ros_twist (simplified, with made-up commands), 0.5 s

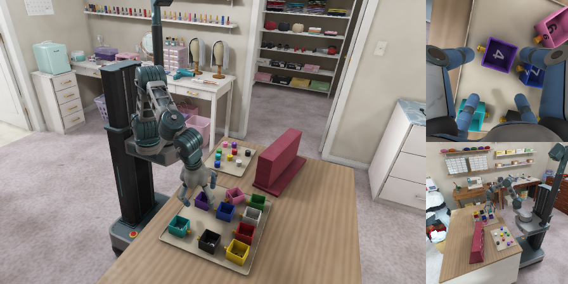R 433 -296 88, 6 24 -97, 90 -44 -5, 97, tips 0 -58 157, 58 0 157, 0 58 157, -58 0 158. Base. Camera 765 -961 744, -35 79 -50, 90 43 5

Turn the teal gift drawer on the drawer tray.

twist: {linear: {x: -0.035, y: -0.154, z: -0.007}, angular: {x: 0.13, y: 0.27, z: -0.46}}
gripper: {position: 0.097}
thumb: {thumb_x: 0.000, thumb_y: 0.000, thumb_z: 0.000}
index: {index_x: 0.000, index_y: 0.000, index_z: 0.000}
middle: {middle_x: 0.000, middle_y: 0.000, middle_z: 0.000}
ring: {ring_x: 0.000, ring_y: 0.000, ring_z: 0.000}
cmd_vel: {linear: {x: 0.000, y: 0.000}, angular: {z: 0.000}}
